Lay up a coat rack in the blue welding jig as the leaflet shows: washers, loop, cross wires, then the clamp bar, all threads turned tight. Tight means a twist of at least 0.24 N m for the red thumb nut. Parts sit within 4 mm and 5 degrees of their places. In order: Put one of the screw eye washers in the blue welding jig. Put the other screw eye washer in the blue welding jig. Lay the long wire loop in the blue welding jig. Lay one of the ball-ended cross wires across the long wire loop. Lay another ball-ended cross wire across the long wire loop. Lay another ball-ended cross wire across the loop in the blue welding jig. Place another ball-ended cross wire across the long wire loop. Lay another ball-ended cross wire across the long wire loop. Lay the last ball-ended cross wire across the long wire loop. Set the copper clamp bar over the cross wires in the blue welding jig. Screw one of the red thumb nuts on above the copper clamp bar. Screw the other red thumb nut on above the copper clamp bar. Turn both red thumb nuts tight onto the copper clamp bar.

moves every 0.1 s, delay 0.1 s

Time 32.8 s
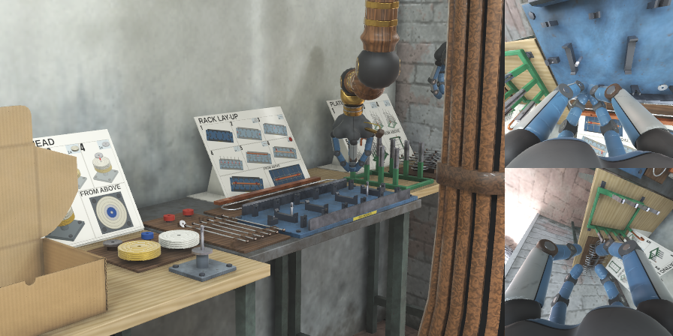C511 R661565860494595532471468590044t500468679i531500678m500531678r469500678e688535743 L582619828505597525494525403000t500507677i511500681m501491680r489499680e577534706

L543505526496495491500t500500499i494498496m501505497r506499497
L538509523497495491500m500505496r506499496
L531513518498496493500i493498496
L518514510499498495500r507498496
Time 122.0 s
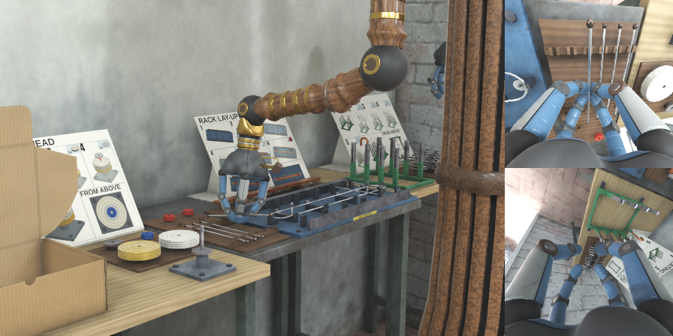C511 R661565860494595532471468590044t500468679i531500678m500531678r469500678e688535743 L491631725486598485506486401003t500512678i511501677m500489677r490499678e574532668

L516484517
L506495506500500499500m501499501
Li499500500
hold
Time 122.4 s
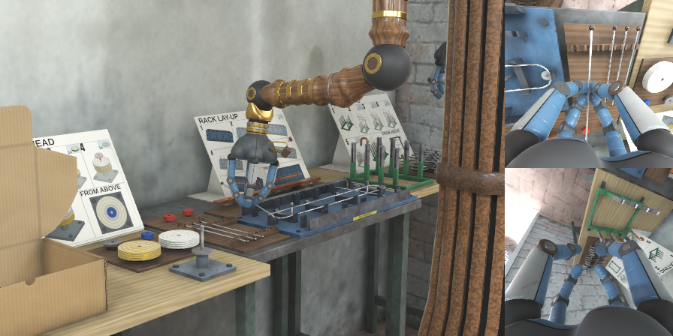C511 R661565860494595532471468590044t500468679i531500678m500531678r469500678e688535743 L497624731487598486505486401006t500513679i513500679m500487679r487500679e575532667

hold
hold
hold
hold
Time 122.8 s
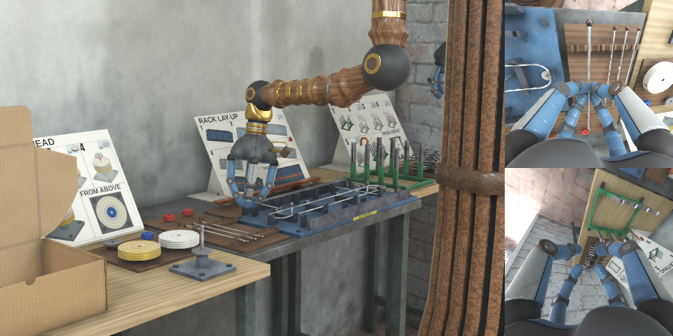C511 R661564860494595532471468590044t500468679i531500678m500531678r469500678e688535743 L497624731487598486506486401007t500513679i513500679m500487679r487500679e575532667

hold
hold
L515496514501500500500
L529492529502500499500
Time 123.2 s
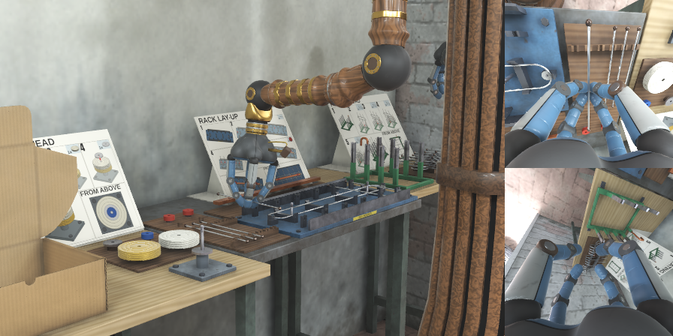C511 R661565860494595532471468590044t500468679i531500678m500531678r469500678e688535743 L497624731487598486506486401007t500513679i513500679m500487679r487500679e575532667

L535491536502500498500
L536493536502500497500
L536494537502500497500
L536495537502500498500
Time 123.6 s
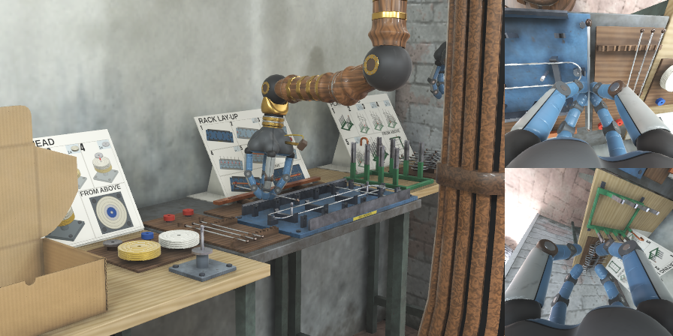C511 R661565860494595532471468590044t500468679i531500678m500531678r469500678e688535743 L510621745489599489505489401007t500513679i513500679m500487679r487500679e576532668

L536497538503500498500
L535498537503500497500
L535499536502500497500
L536500537502501498500
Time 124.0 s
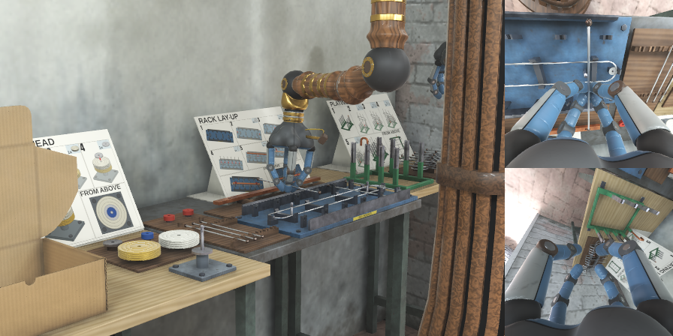C511 R661565860494595532471468590044t500468679i531500678m500531678r469500678e688535743 L526620762492599492505492400007t500513679i513500679m500487679r487500679e576534674

L536501537503501498500
L535502537503500497500
L535504536503500497500
L535504536503500498500
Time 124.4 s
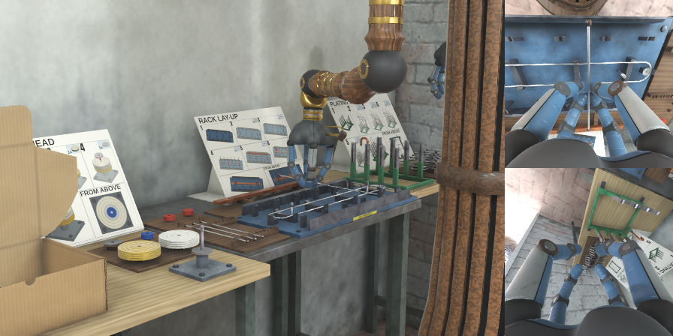C511 R661565860494595532471468590044t500468679i531500678m500531678r469500678e688535743 L542621778495600495505495400007t500513679i513500679m500487679r487500679e576535683

L535505536502500498500
L534506536502500498500
L532508533503500498500
L527510527503500498500
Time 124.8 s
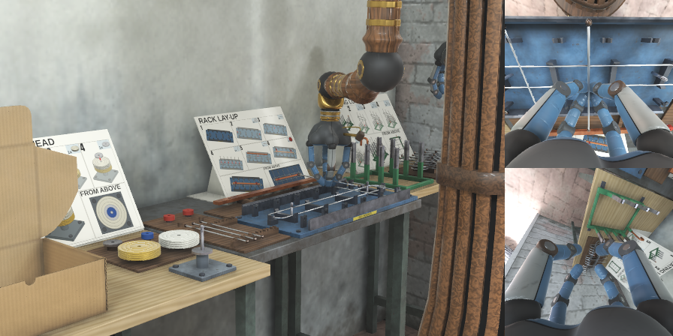C511 R661565860494595532471468590044t500468679i531500678m500531678r469500678e688535743 L558623794498600498505498400007t500513679i513500679m500487679r487500679e576535694

L517511516
L507511506
L501507500
hold
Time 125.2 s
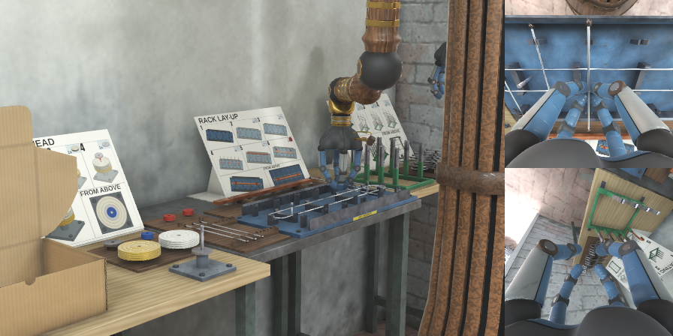C511 R661565861494595532471468590044t500468679i531500678m500531678r469500678e688535743 L566628803499600499505499400007t500513679i513500679m500487679r487500679e577535701

hold
hold
hold
hold
L500503499
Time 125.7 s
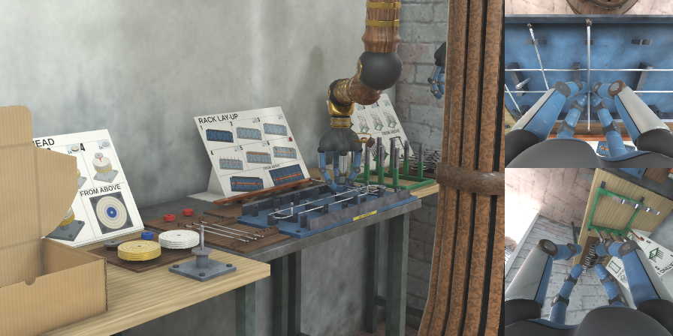C511 R661565860494595532471468590044t500468679i531500678m500531678r469500678e688535743 L566629803500600500505500400007t500513679i513500679m500487679r487500679e577535701

L500507498
L500510498
L500511499
L500509500
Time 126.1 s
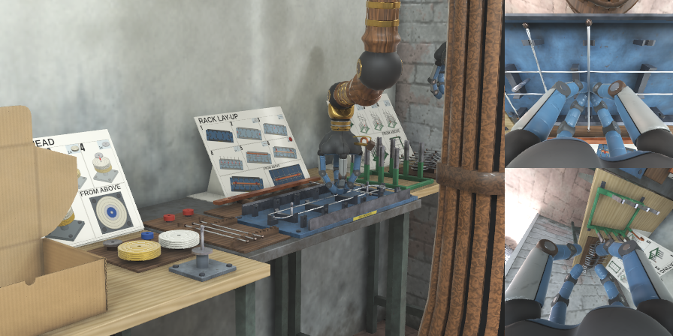C511 R661565860494595532471468590044t500468679i531500678m500531678r469500678e688535743 L566632802500600500505500400007t500513679i513500679m500487679r487500679e577535702

L500507499
L500504498
hold
hold
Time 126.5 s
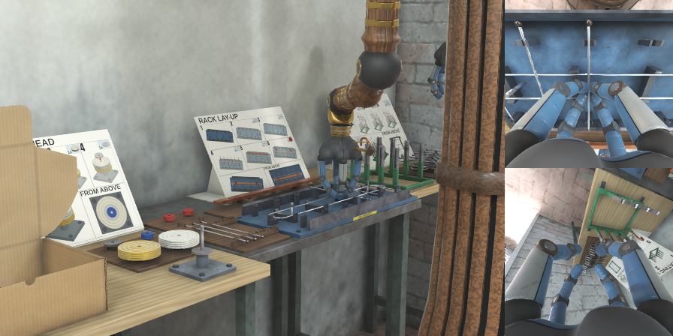C511 R661565860494595532471468590044t500468679i531500678m500531678r469500678e688535743 L566635803500600500505500400007t500513679i513500679m500487679r487500679e577535703

hold
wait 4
Lt500505500i505500500m500495500r495500500
L500498498t500509500i509500500m500491500r491500500
L500497498
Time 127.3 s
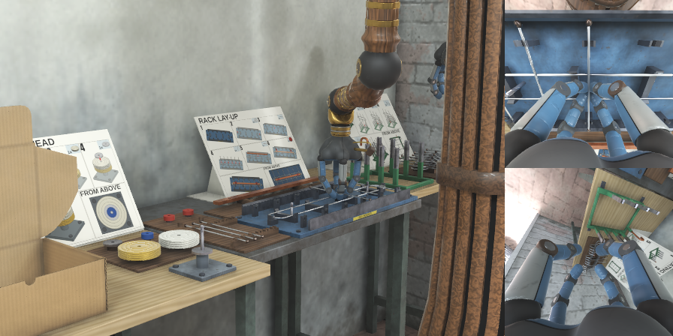C511 R661565860494595532471468590044t500468679i531500678m500531678r469500678e688535743 L566635802500600500505500400008t500514679i514500679m500486679r486500679e577535703

L500497499i505500500m500493500r493500501
L500497499m499495501r495500501
L500497499m499496501r496500501
L500492499m500499500r498500500
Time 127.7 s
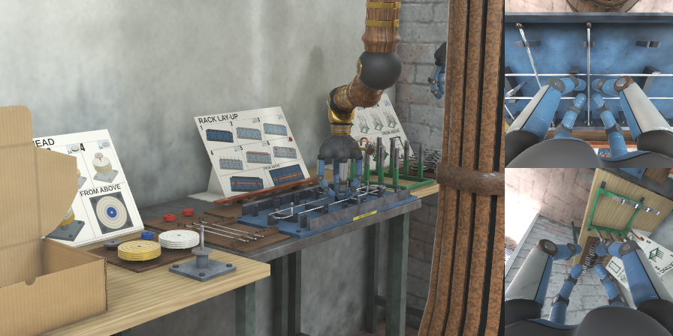C511 R661565860494595532471468590044t500468679i531500678m500531678r469500678e688535743 L566634802500600500505500400024t500522679i521500679m500478679r478500679e577535702

L499486498m500501500r501500500
L494479492502500501500
L487475485504500502500
L478480473506500503500
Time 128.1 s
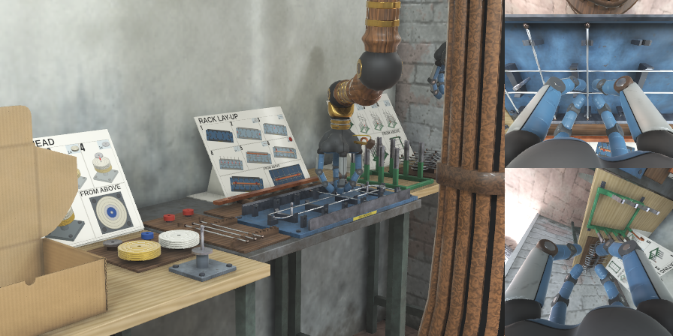C511 R661565861494595532471468590044t500468679i531500678m500531678r469500678e688535743 L565629801499600501504501400025t500522679i521500679m500478679r477500679e577535699

L469488464508500504500e496498449
L465493459509500505500
L464494460509500505500
L464495460508500505500
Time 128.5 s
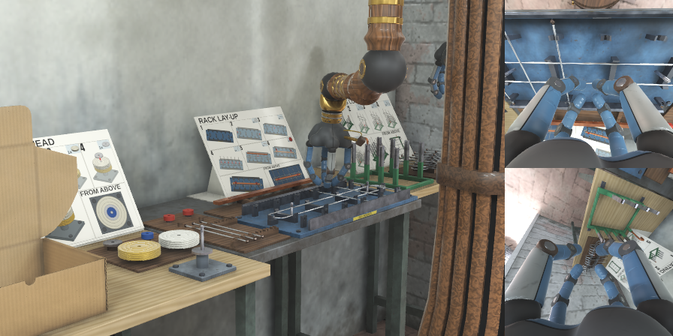C511 R661565860494595532471468590044t500468679i531500678m500531678r469500678e688535743 L553622788494599513504513401024t500522679i521500679m500478679r478500679e575534678

L465496460506500505500
L465496461504499505500
L465497461503499504500
L465498461501500504500
